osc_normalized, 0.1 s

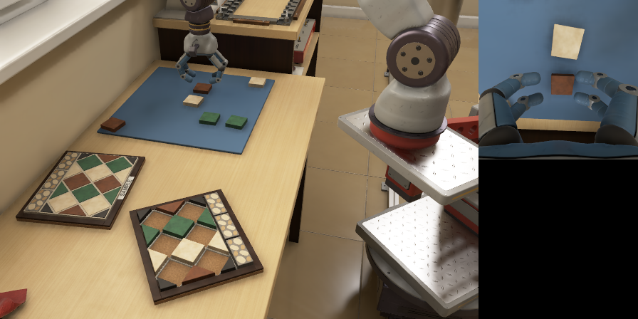R 606 -513 53, 0 1 -100, 79 -61 0, 48, tips 18 -32 130, 18 32 131, -18 32 131, -18 -32 131. Base. Camera 1085 645 670, -37 -72 -59, -89 46 0

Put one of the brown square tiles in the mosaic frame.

[-0.009, -0.034, -0.031, -0.008, -0.002, -0.028, 0.24, 0.000, 0.000, 0.000, 0.000, 0.000, 0.000, 0.000, 0.000, 0.000, 0.000, 0.000, 0.000, 0.000, 0.000, 0.000]
